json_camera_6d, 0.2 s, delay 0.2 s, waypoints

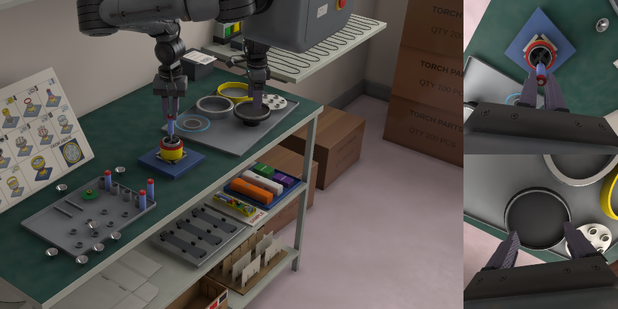R 77 -185 2279, -3 85 52, -16 -52 84, 78. L -183 -119 2018, -4 85 52, -100 -7 4, 17. Base. Camera 1125, 4 -85 -53
{"right": {"position": [0.077, -0.185, 2.279], "rotation": [-0.987, 0.052, -0.151, -0.155, -0.518, 0.841], "gripper": 0.078}, "left": {"position": [-0.183, -0.119, 2.018], "rotation": [-0.068, 0.519, -0.852, -0.997, -0.071, 0.036], "gripper": 0.017}, "base": [0.000, 0.000, 0.000]}

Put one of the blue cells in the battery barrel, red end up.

{"right": {"position": [0.077, -0.186, 2.278], "rotation": [-0.987, 0.051, -0.151, -0.155, -0.518, 0.841], "gripper": 0.078}, "left": {"position": [-0.184, -0.107, 2.026], "rotation": [-0.076, 0.522, -0.849, -0.996, -0.076, 0.042], "gripper": 0.013}, "base": [0.000, 0.000, 0.000]}
